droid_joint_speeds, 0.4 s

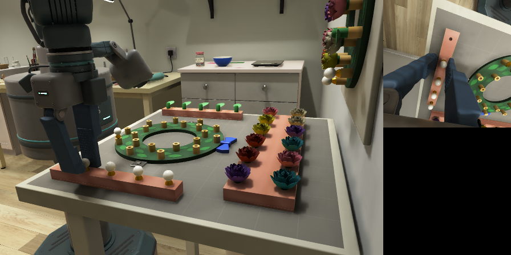R joints 33 50 86 0 44 -43, 558 -344 833, 0 0 -100, -17 98 0, 23. Torso joints 165. Camera 942 -617 1024, -52 80 -31, 84 53 -5

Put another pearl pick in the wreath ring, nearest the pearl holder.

[0.00, 0.00, 0.00, 0.00, 0.01, 0.00, 0.89, 0.000]
